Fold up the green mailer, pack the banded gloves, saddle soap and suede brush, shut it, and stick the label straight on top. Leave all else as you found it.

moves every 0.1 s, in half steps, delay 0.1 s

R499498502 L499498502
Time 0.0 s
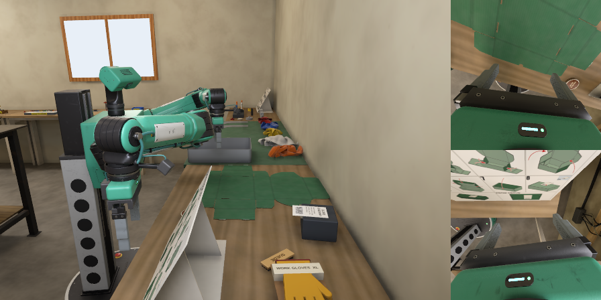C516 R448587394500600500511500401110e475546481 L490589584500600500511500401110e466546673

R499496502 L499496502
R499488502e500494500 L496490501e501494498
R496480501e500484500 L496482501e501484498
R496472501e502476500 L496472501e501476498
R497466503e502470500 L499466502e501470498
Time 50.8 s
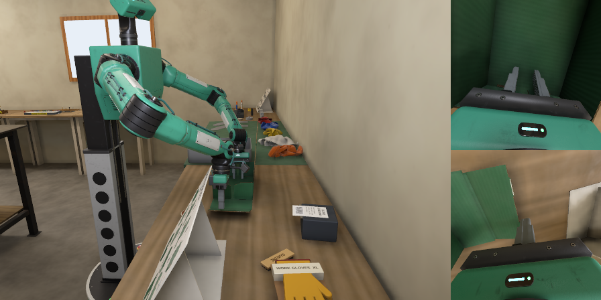C516 R494631502498599484490484402000e443532448 L514639605498594467400501508031e486547700

R502538504514500498500
R501512502
hold
hold
R495490518504502500500
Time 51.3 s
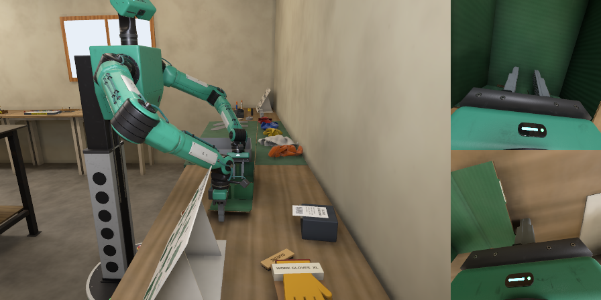C516 R494640501499600496490496401000e439534447 L514639605498594467400501508031e486547700

R492476536511504500500
R496454545
R504432555502500499500e516482502
R513420579499500494500e533484512
R521418593500500489520e541490519
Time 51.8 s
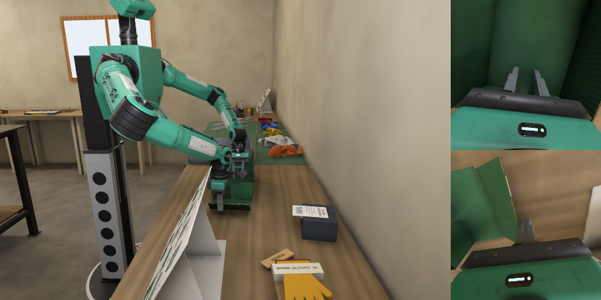C516 R493628511500600500488500401000e442531447 L514639605498594467400501508031e486547700

R527422587499500487500e545494524
R530432574499500487536e546494526
R531448572499500487500
R530464574499500487521
R525484577499500487500
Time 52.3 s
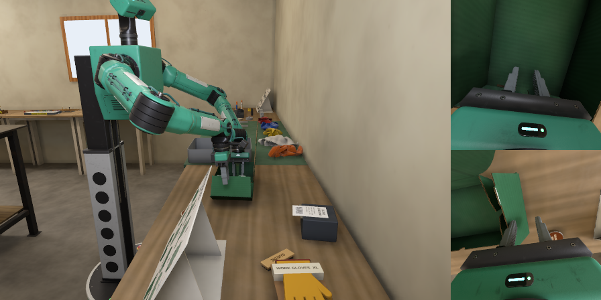C516 R499611531511599499488500401039e451530452 L514639605498594467400501508031e486547700

R520500576500500489520
R515520570500500489500
R510536559499500487508e536532548
R504544540497500488500e522530536
R502544519498500490500e507528521
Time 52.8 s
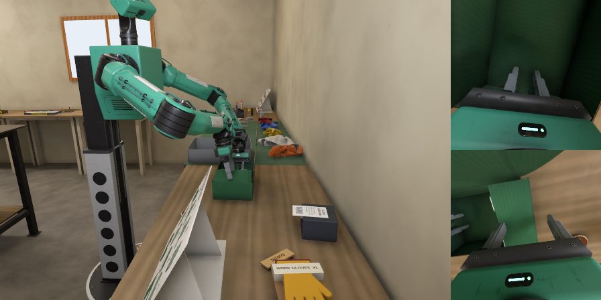C516 R504613550521598498488500401088e463537465 L514639605498594467400501508031e486547700

R500548504500500489500e496528511
R499552498499500487494e490530507
R498550496498500490500e490528507
R498544494499500492480e489524505
R499538492499500492500e489520500
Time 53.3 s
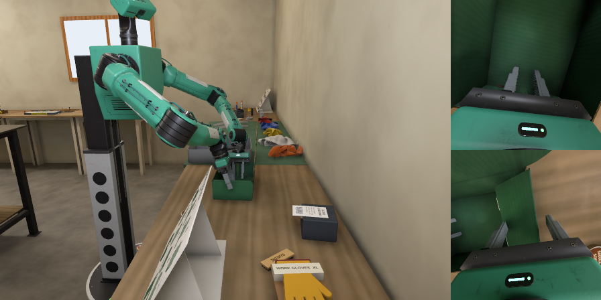C516 R504626552532595496488500401082e463545469 L514639605498594467400501508031e486547700

R499530487499498492475e488514498
R499522487
R498514486499500498477
R497522484
R498530490500500500490
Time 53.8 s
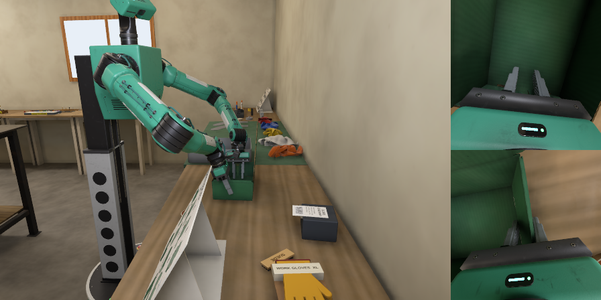C516 R504633549537593496488501401022e459548468 L514639605498594467400501508031e486547700

R499528492498500501481
R500522496499500503500
hold
hold
R500520500501500502497 L491464508504504500520
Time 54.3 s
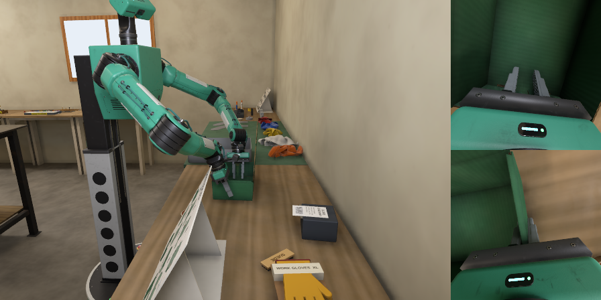C516 R504636548538592496488500401008e458549467 L514639605498594467400501508030e486547700

L488408518511508500540
L495376519518506496540
R499520498499500503507 L499386522527502497526e529424501
L505428537531500497500e526436491
L506472548531500497500
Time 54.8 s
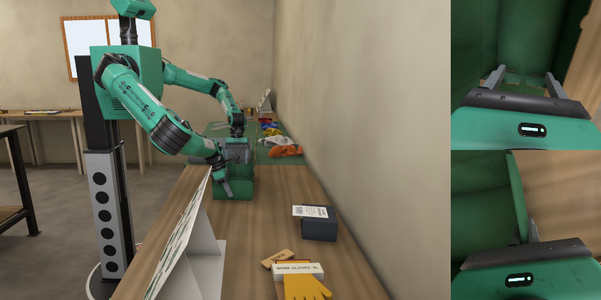C516 R504636548538593496488500401009e458550467 L512618609498598480401501512084e490534703

L502510534525502498500
R500516500 L501532513516502497500
L501536502510500498500
L500528500
L497516499
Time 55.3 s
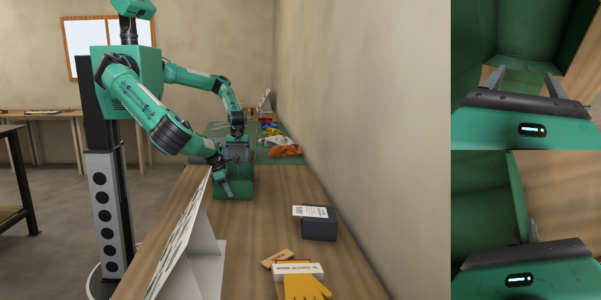C516 R504636548537593496488500401009e458550467 L513620616501600500401501512084e493531699

L497512499500500500497
R502520499
R501526497 L499512498500500500497
R503530497
R503534497 L500512500500500500497
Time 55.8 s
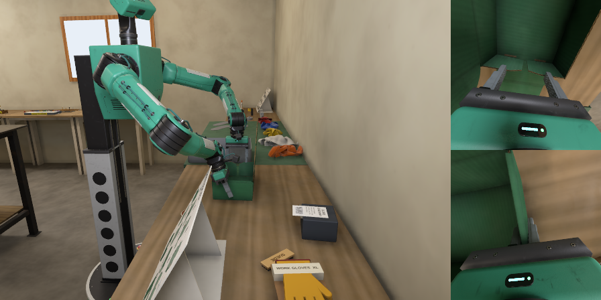C516 R504637548537593496488500401009e458550468 L513620615500600500401500513080e493532698

R505534496 L500512500500500500497
hold
R505528496499500498507
hold
hold
hold
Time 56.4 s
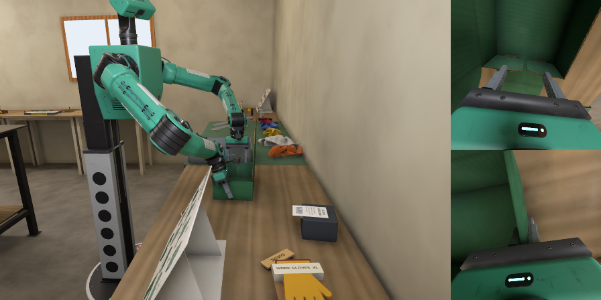C516 R504638548536593496488500401010e458550468 L513621615500600500401500513076e493532698

R503516497501500497490 L496462500
R500508496 L491422504498494501460
R498506479e493492490 L490438513496470500460e491470534
R494506461 L488484527494444502460e482494538
R492504451 L488506533493432505460
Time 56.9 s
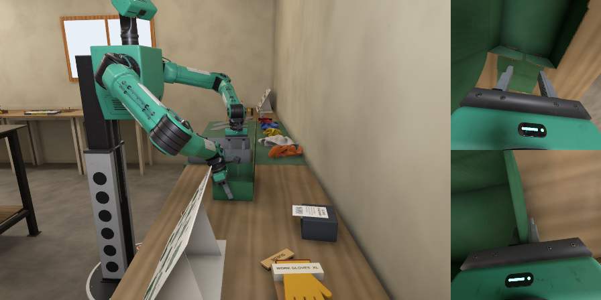C516 R504638545536593497488501401009e458549467 L512610618500600499400500497042e492527703

R493504453 L490510533493430503465
R495504469 L494514535493430503500
L499520542494430502500
L505526552504432498500
L510532563514434496500e484508518
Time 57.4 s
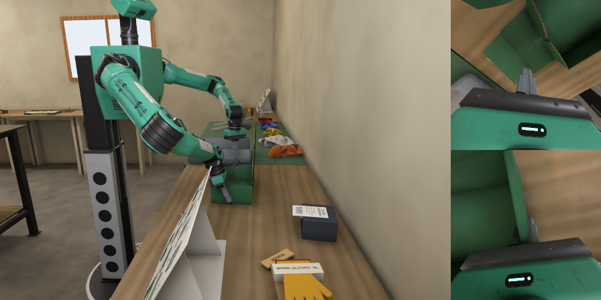C516 R502638538536593496488501401009e453546461 L511615628500600493423496436000e483531714

L514536568518434496500
R501504497498500496500 L519538573518432496500
L519540573518432496500
L517538569517438495500
L509522542512462497500
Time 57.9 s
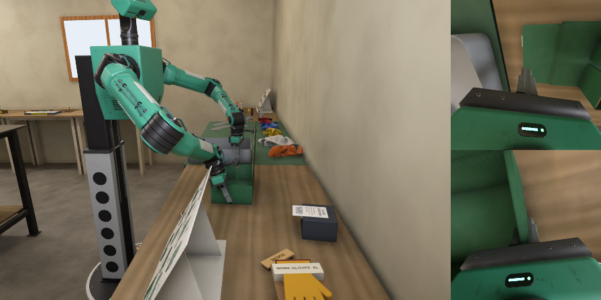C516 R502638538536593496488501401009e453546461 L516626649502599512482512402000e478536719

L502508514
hold
hold
R499504498
hold
